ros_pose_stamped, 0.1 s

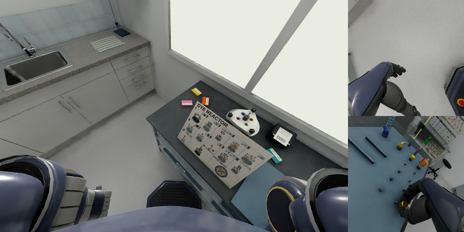R -16 -456 835, 0 0 -100, -57 -82 0, 13, tips 15 32 124, 24 59 125, 6 60 125, -10 40 64, -21 39 58. L 28 467 594, -38 -44 -81, -38 -72 57, 96, tips 15 12 123, 21 -106 124, 4 -106 125, -13 -107 122, -28 -104 102. Base. Camera 102 3 1571, 57 2 -82, 4 -100 0
right_pose: {position: {x: -0.0161, y: -0.4561, z: 0.8349}, orientation: {x: -0.954, y: 0.300, z: 0.001, w: 0.002}}
right_gripper: {position: 0.0128}
right_thumb: {thumb_x: 0.0151, thumb_y: 0.0316, thumb_z: 0.1239}
right_index: {index_x: 0.0237, index_y: 0.0588, index_z: 0.1252}
right_middle: {middle_x: 0.0065, middle_y: 0.0600, middle_z: 0.1248}
right_ring: {ring_x: -0.0097, ring_y: 0.0401, ring_z: 0.0643}
right_little: {little_x: -0.0210, little_y: 0.0395, little_z: 0.0582}
left_pose: {position: {x: 0.0283, y: 0.4674, z: 0.5941}, orientation: {x: 0.919, y: -0.248, z: -0.134, w: 0.276}}
left_gripper: {position: 0.0960}
left_thumb: {thumb_x: 0.0151, thumb_y: 0.0120, thumb_z: 0.1231}
left_index: {index_x: 0.0211, index_y: -0.1057, index_z: 0.1242}
left_middle: {middle_x: 0.0040, middle_y: -0.1062, middle_z: 0.1253}
left_ring: {ring_x: -0.0125, ring_y: -0.1069, ring_z: 0.1215}
left_little: {little_x: -0.0281, little_y: -0.1044, little_z: 0.1022}
base: {forward: 0.0000, left: 0.0000, turn_left: 0.000}

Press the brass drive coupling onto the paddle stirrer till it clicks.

right_pose: {position: {x: -0.0161, y: -0.4568, z: 0.8470}, orientation: {x: -0.954, y: 0.300, z: 0.000, w: 0.002}}
right_gripper: {position: 0.0000}
right_thumb: {thumb_x: 0.0163, thumb_y: 0.0475, thumb_z: 0.1182}
right_index: {index_x: 0.0228, index_y: 0.0510, index_z: 0.1224}
right_middle: {middle_x: 0.0055, middle_y: 0.0520, middle_z: 0.1218}
right_ring: {ring_x: -0.0097, ring_y: 0.0401, ring_z: 0.0613}
right_little: {little_x: -0.0205, little_y: 0.0395, little_z: 0.0564}
left_pose: {position: {x: 0.0282, y: 0.4675, z: 0.5941}, orientation: {x: 0.919, y: -0.248, z: -0.134, w: 0.276}}
base: {forward: -0.0001, left: 0.0000, turn_left: 0.000}
